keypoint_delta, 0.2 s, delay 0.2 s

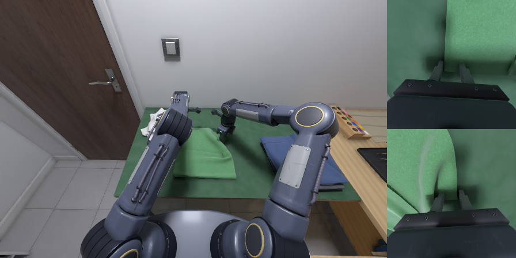R 171 647 499, 0 100 0, 62 0 78, 36. L -61 647 569, 0 100 0, -7 0 -100, 40. Base. Head 0 49. Camera 1462, 0 75 66, 100 0 0

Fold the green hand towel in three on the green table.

R499505498506500506494500492 L500505497500499510498499491 B500500500
